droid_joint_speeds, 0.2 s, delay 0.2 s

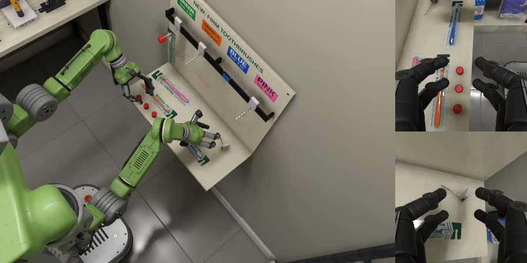R joints -13 -12 58 73 5 -94 116, 637 -174 137, 68 -25 -69, 5 -92 38, 39, tips 18 -28 147, 18 28 147, -18 28 147, -18 -28 146. L joints 11 -16 95 23 87 -122 41, 539 106 139, 13 -69 -72, -99 -7 -12, 36, tips 18 26 147, 18 -26 147, -18 -26 147, -18 26 147. Torso joints 744. Base. Camera 176 -468 1389, 32 24 -92, 76 -64 10

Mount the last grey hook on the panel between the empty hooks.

[0.10, 0.04, -0.23, -0.10, -0.22, 0.41, 0.79, 0.69, 0.000, 0.000, 0.000, 0.000, 0.000, 0.000, 0.000, 0.000, 0.000, 0.000, 0.000, 0.000, 0.00, 0.00, 0.00, 0.00, 0.00, 0.00, 0.00, 0.71, 0.000, 0.000, 0.000, 0.000, 0.000, 0.000, 0.000, 0.000, 0.000, 0.000, 0.000, 0.000, 0.000, 0.000, 0.000, 0.00]
